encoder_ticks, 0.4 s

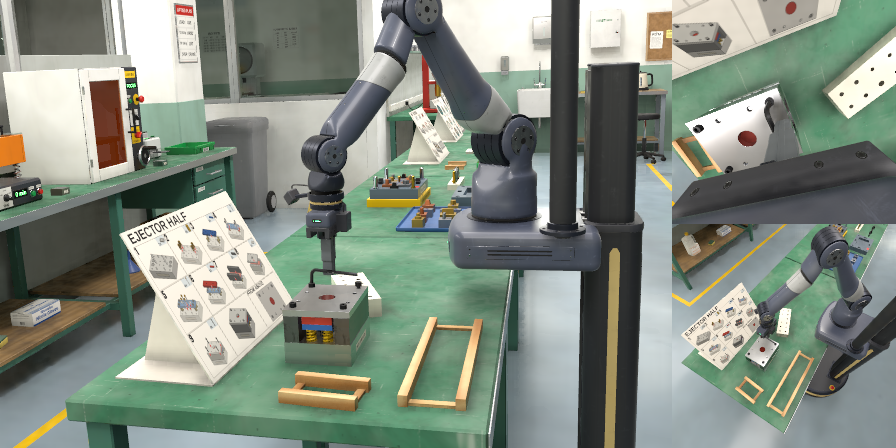R joints -45 46 89 -1 45 50, 384 325 138, 1 -1 -100, -8 -100 0, 0. Torso joints 592. Base. Camera 5 1712 531, 25 -95 -21, -97 -24 -5
1532,2572,3062,2039,2556,2620,0,592,0,0,2048

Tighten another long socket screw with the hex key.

1523,2580,3045,2044,2570,2625,0,592,0,0,2048
